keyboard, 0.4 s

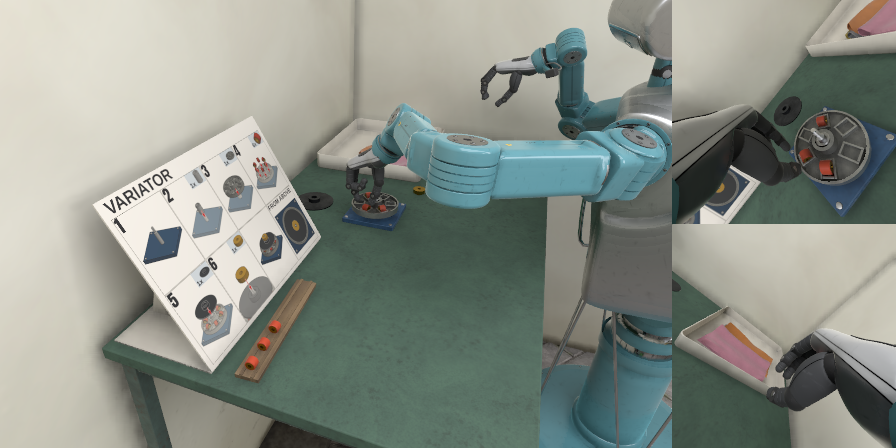R 429 361 1303, -29 94 19, -79 -35 51, 24, tips 15 27 124, 21 66 125, 4 66 125. L 63 496 972, 0 100 0, 81 0 -58, 11, tips 15 -28 124, 16 -66 126, 6 -43 73. Base. Camera 565, 0 50 86, 100 0 0

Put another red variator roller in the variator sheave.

L> a21 r10 s46 i1 q9
